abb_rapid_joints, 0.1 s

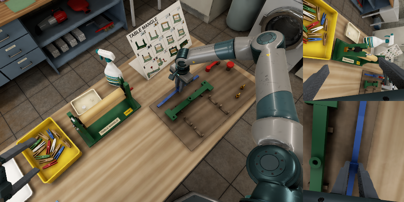R joints 52 89 -82 91 -91 60 -57, 402 -692 44, 0 0 -100, 86 -51 0, 20. L joints 88 12 -90 47 135 -61 22, 797 -77 299, 1 -79 -62, 1 -62 79, 128. Torso joints 837. Base. Camera 313 -73 994, 20 -45 -87, -94 -34 -4
T_ROB_R: MoveAbsJ [52.4,89.0,-82.0,90.9,-91.5,60.3,-57.0], vmax, fine, tool0;
T_ROB_R: g_MoveTo 20.4;
T_ROB_L: MoveAbsJ [87.6,12.0,-90.1,47.1,135.4,-60.9,22.3], vmax, fine, tool0;
T_ROB_L: g_MoveTo 128.0;
Set_torso [837.5];
Set_base [0.0,0.0,0.0];

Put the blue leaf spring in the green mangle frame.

T_ROB_R: MoveAbsJ [53.9,89.8,-80.2,92.6,-91.6,63.5,-56.1], vmax, fine, tool0;
T_ROB_R: g_MoveTo 1.0;
T_ROB_L: MoveAbsJ [87.6,12.1,-90.1,47.3,135.4,-60.8,22.4], vmax, fine, tool0;
Set_base [0.1,0.0,0.0];
